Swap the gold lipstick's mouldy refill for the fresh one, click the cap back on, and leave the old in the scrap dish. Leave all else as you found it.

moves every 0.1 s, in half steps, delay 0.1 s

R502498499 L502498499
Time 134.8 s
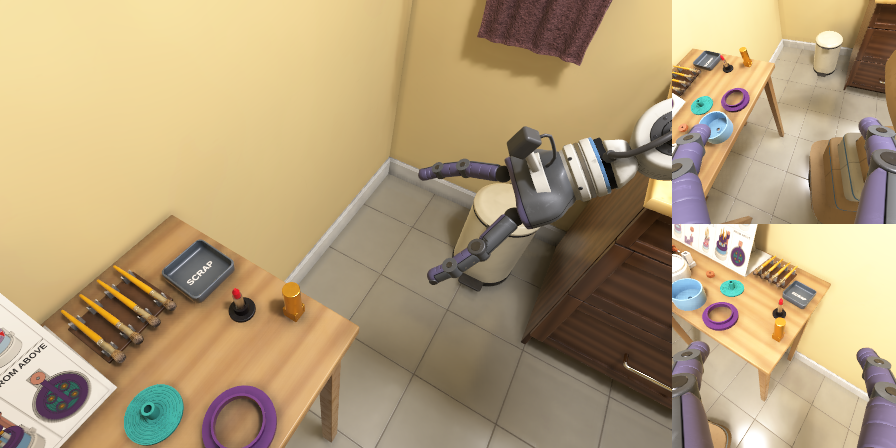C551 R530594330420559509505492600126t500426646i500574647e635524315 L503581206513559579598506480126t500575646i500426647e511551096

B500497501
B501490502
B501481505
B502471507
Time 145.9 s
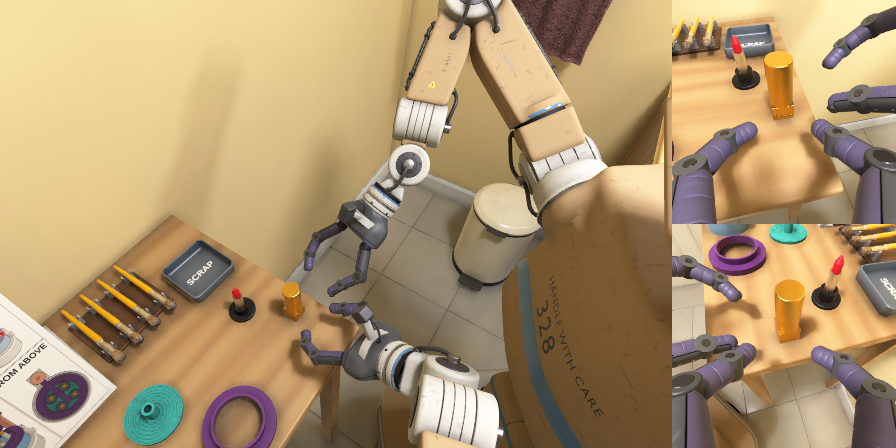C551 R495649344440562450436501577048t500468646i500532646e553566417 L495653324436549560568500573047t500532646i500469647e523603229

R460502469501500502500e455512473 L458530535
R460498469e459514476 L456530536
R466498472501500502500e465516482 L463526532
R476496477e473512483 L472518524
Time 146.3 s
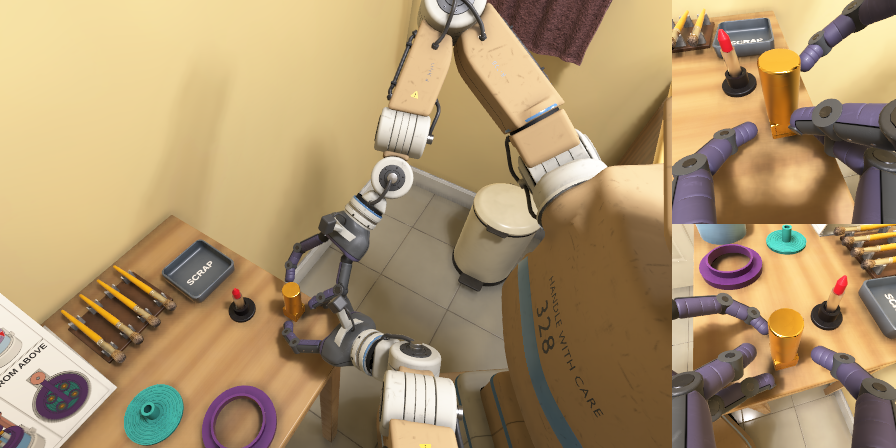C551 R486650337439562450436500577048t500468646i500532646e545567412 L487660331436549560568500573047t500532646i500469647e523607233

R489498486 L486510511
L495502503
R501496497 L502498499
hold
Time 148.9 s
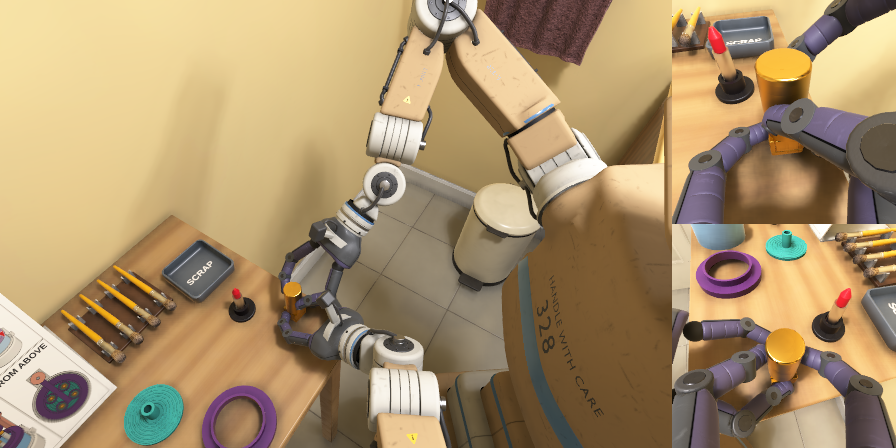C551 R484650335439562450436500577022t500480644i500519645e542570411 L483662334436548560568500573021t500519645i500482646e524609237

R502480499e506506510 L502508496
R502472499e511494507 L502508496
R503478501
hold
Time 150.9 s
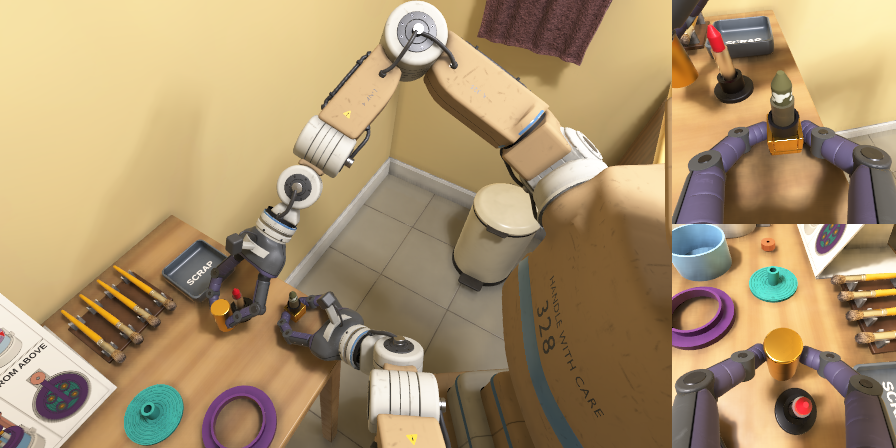C551 R455650326447562442426500567023t500479645i500519645e529574399 L483662334436548560568499573020t500519644i500482646e524609237

R494536499e485534498
R502514499e493518500
Rt500516494e497506499
hold
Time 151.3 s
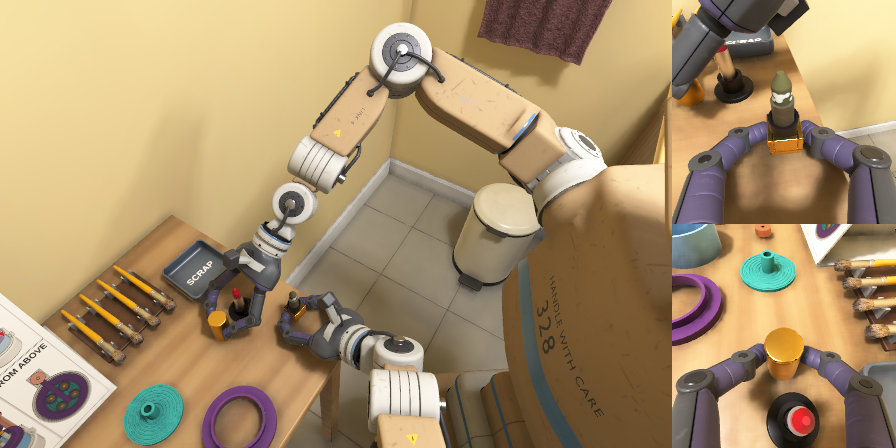C551 R453657325447562442426500568023t500479645i500519646e526582398 L483662334436548560568500573020t500519644i500482646e524609237

hold
R502498499t500512496i500482493
Rt500504499i500494498
Rt500499500i500501500
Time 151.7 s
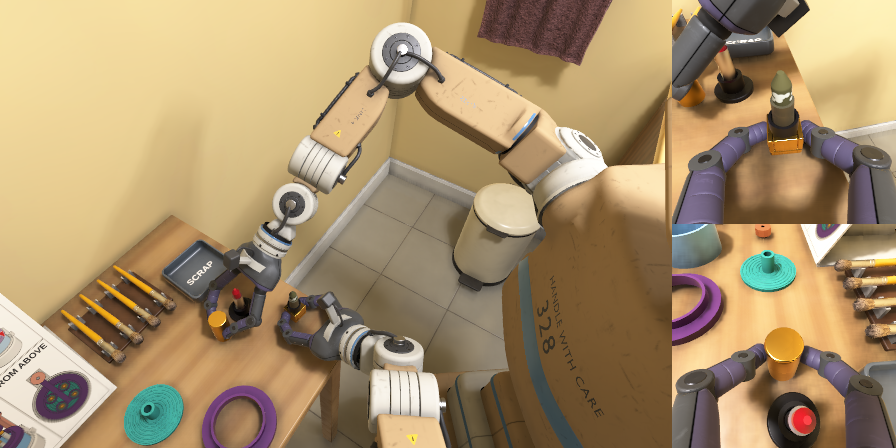C551 R453657325446562442426500568024t500479645i500519646e526582398 L483662334436548560568499573020t500519644i500482646e524609237

Rt500497500i500503500
Rt500495500i500504500
Rt500494500i500507500
Rt500496500
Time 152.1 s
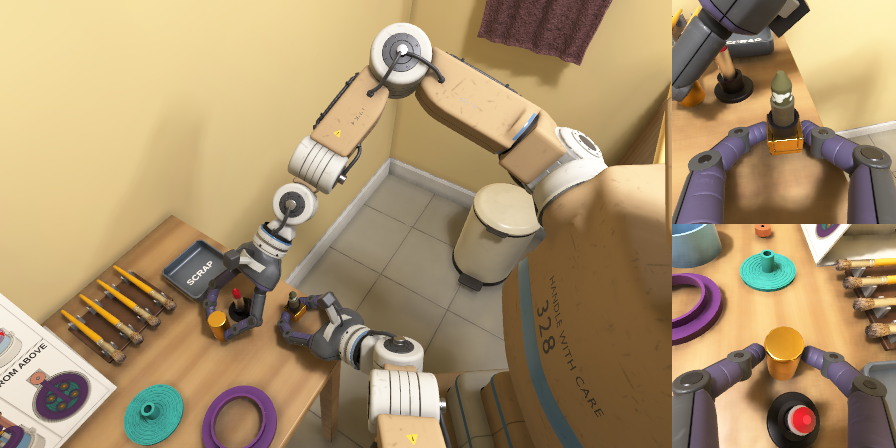C551 R453657326446562442427500568032t500474646i500523646e526582398 L483662334436548560568499573020t500519644i500482646e524609237

R502496499
R503492501t500498500i500503500
R509476506
R517458513
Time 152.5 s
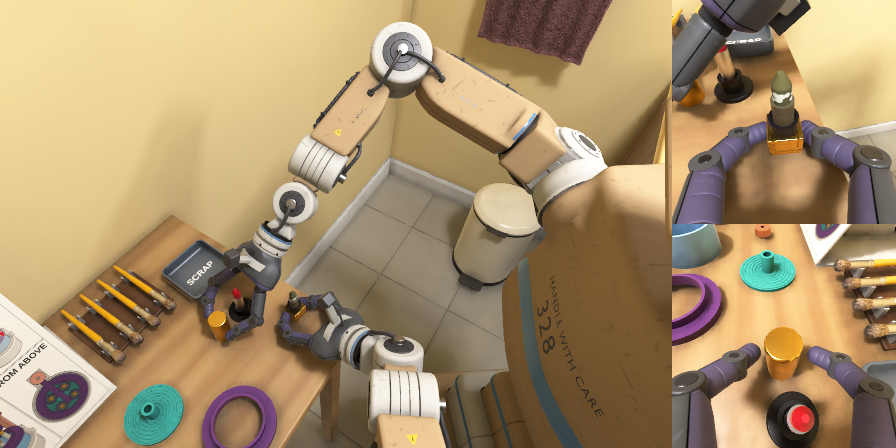C551 R454656326446562442427500568041t500471646i500529646e526582398 L483662334436548560568499573020t500519644i500482646e524609237

R528438518
R539426521
R556426519
R572440517
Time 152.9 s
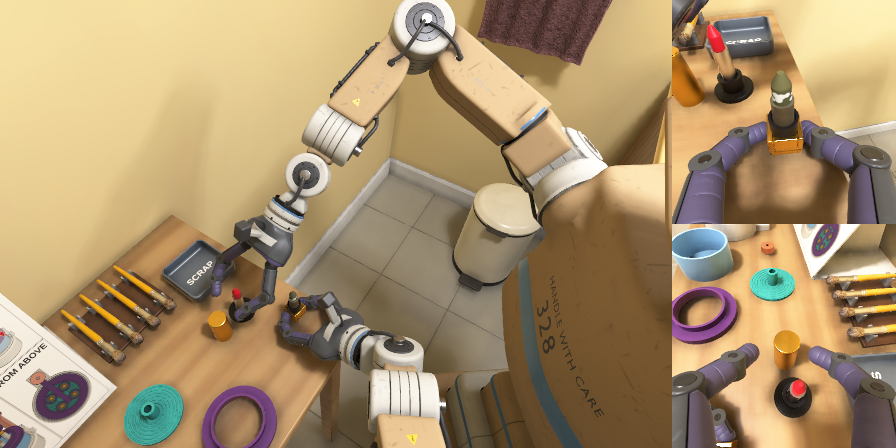C551 R460643330446561442427499568043t500470646i500529646e533574404 L483662334436548560568500573020t500519644i500482646e524609237

R586464518e555484548
R593488518
R588518517
R571540513
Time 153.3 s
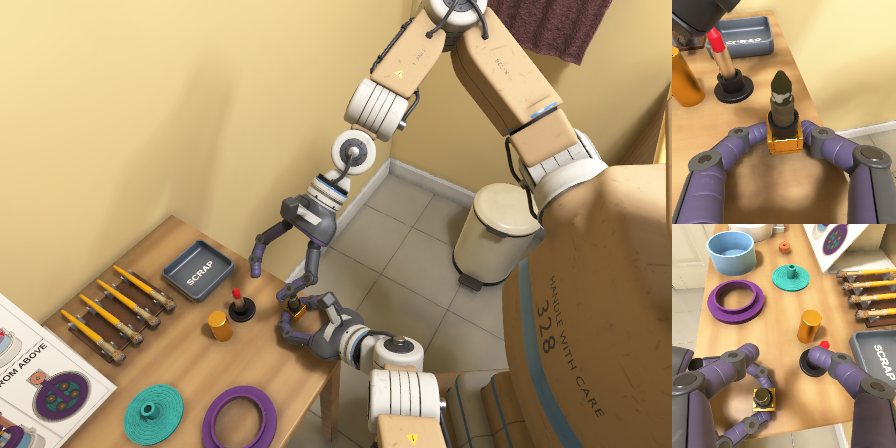C551 R477637334446561442427499568043t500470646i500529646e545569414 L484662334436548560568500573020t500519644i500482646e524609237

R541556505
R513560499
R501554494
R500536496
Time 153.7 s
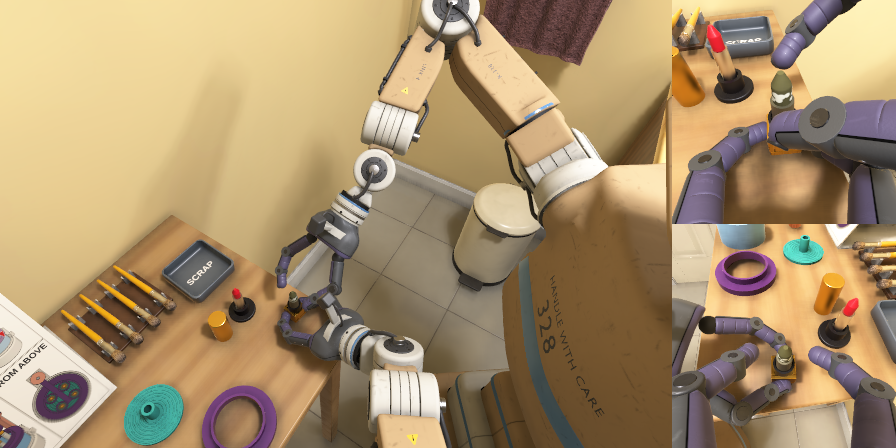C551 R484650335446562442427499568043t500470646i500529646e545575418 L483662334436548560568499573020t500519644i500482646e524609237

R501516497
R502504499
hold
hold
R502496499
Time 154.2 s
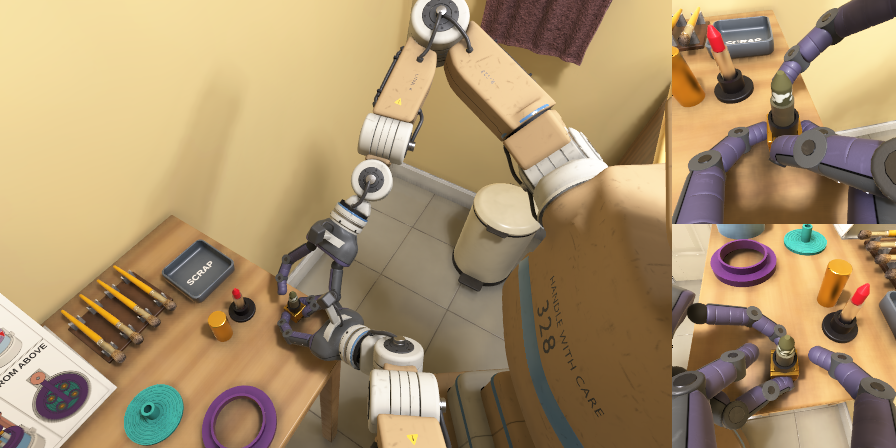C551 R484653335446562442427500568043t500470646i500529646e543578417 L483662334436548560568500573020t500519644i500482646e524609237

R500496500t500510498i500486497
Rt500504500i500496500
Rt500503501i500497501
Rt500502501i500499502
Rt500504501i500497501
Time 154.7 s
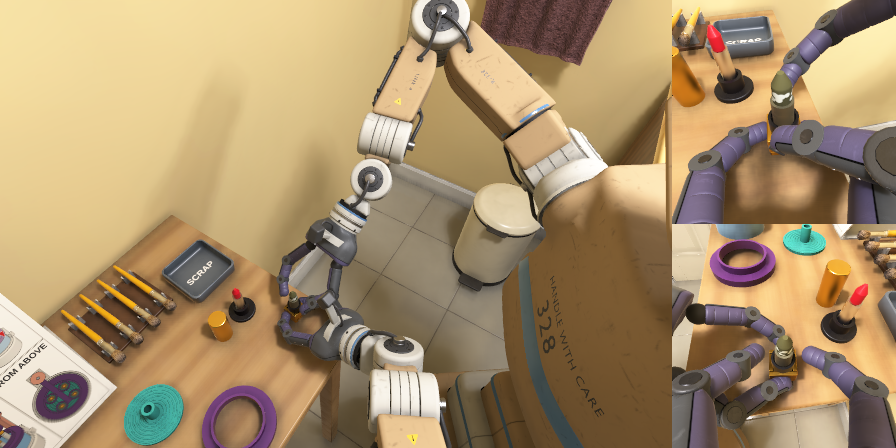C551 R484653335446562442427500568032t500475646i500524646e543578418 L483662334436548560568500573020t500519644i500482646e524609237

Rt500505500i500495500
Rt500505500i500495500 Li500557446
Rt500505500i500495500
Rt500505500i500495500
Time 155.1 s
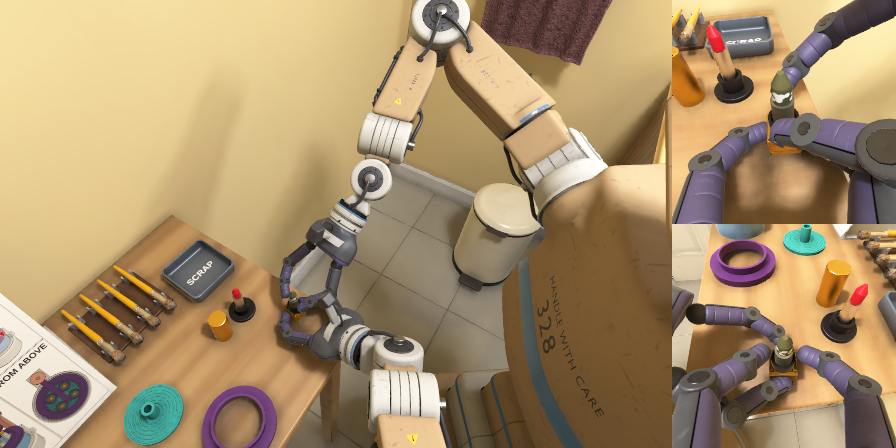C551 R484653335446562442427500568021t500481646i500519647e543578418 L483662334436548560568500573020t500519644i500482646e524609237

Rt500505500i500495500
Rt500505500i500495500
Rt500500499i500498500
Rt500519490i500472485
Rt500535477i500452463
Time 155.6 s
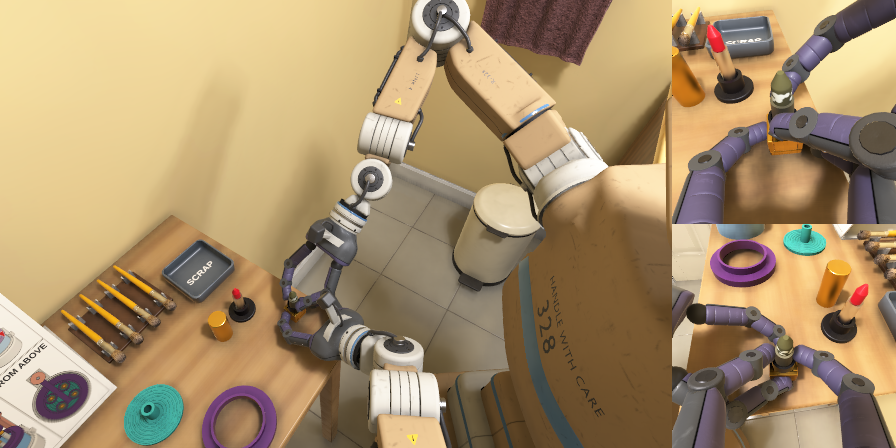C551 R484653335446562442427500568013t500485646i500515647e543578418 L483662334436548560568500573020t500519644i500482646e524609237

R502496499t500544465i500445444
R502492499t500542467i500446446
R503490501t500542467
R503484501i500446446
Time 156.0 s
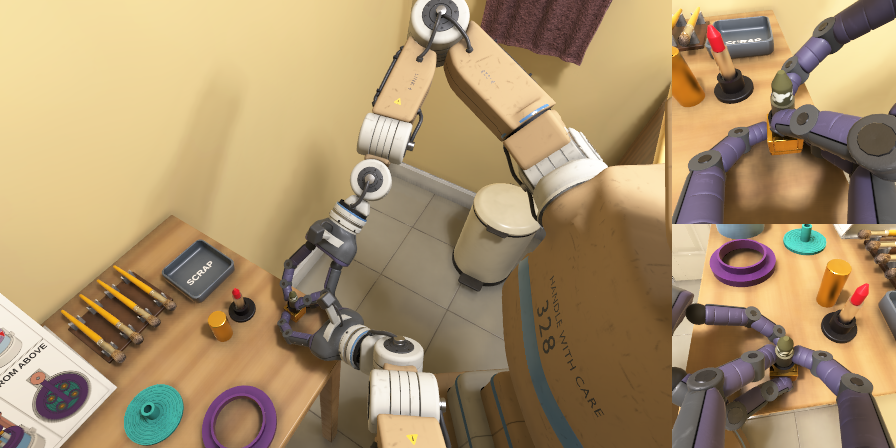C551 R484653335447562442427500568008t500488644i500513646e543578417 L483662334436548560568499573020t500519644i500482646e524609237

R502478499
R503478498
R502480499
hold
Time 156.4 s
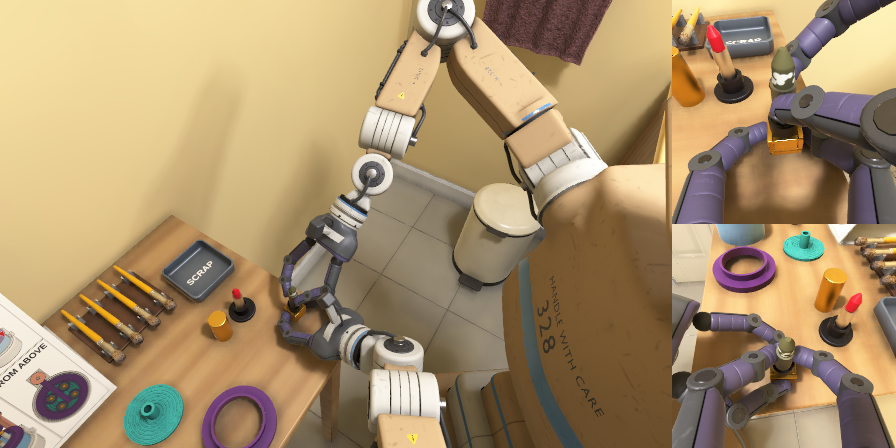C551 R484650335446562442427499568008t500488644i500513646e544577418 L483662334436548560568500573020t500519644i500482646e524609237

R502494499t500540469i500445445
hold
hold
R497472499t500537474i500448453
R487452506t500533480i500452462
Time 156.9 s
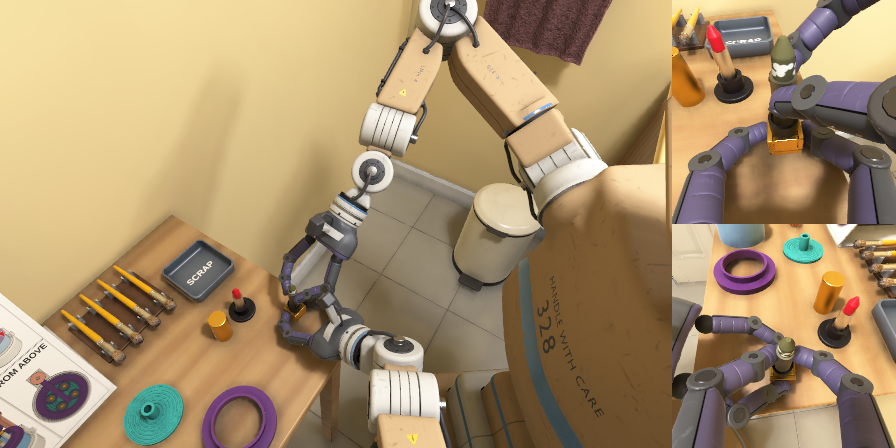C551 R484649335446562442426500568008t500488644i500513646e545576418 L483662334436548560568499573020t500519644i500482646e524609237

R455462518500506500500t500528484i500458470
R423484531500512500500t500523488i500464477
R405498540500514500500t500519492i500469483
R401500542501514502500t500517493i500472485
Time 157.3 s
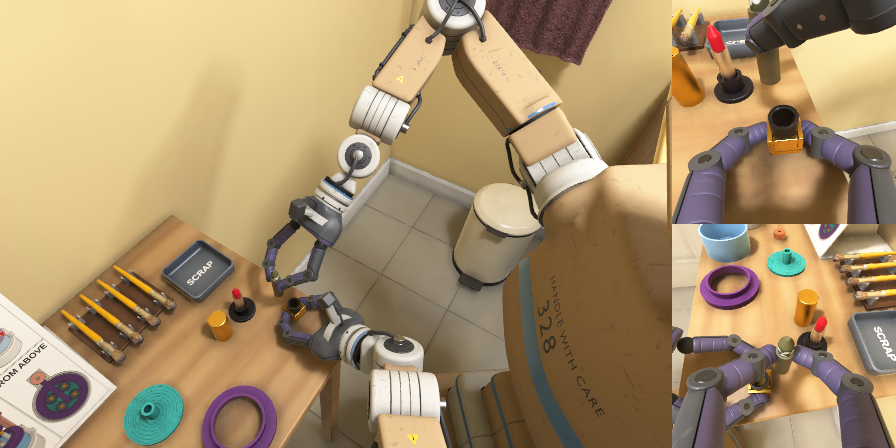C551 R475643339444562444429500571009t500488644i500513646e545573416 L483662334436548560568500573020t500519644i500482646e524609237

R401500542501514502500t500517493i500474486
R403500541501514502500t500516493i500475487e461520475
R406506539501514502500i500476488
R414518536500514500500t500515493i500477488
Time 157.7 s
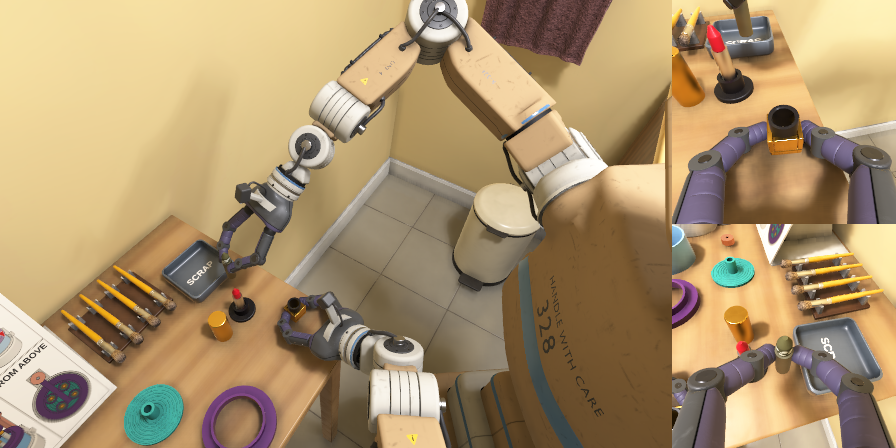C551 R453643348439562450436500577010t500486646i500513646e539575412 L483662334436548560568499573020t500519644i500482646e524609237

R439534526500512500500i500478489
R467544515501510502500t500515494
R488540507
R498526501
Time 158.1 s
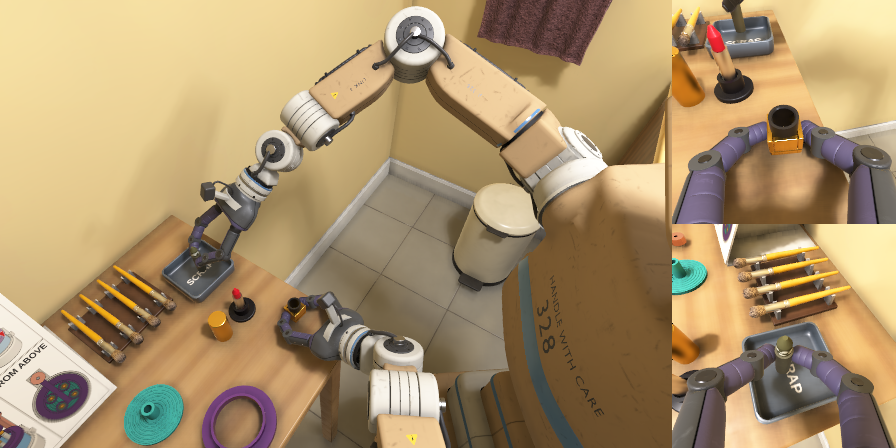C551 R439650355436562455443500582010t500486646i500513646e531581407 L483662334436548560568499573020t500519644i500482646e524609237

R503512498
Ri500479490
Lt500458472i500557445
hold
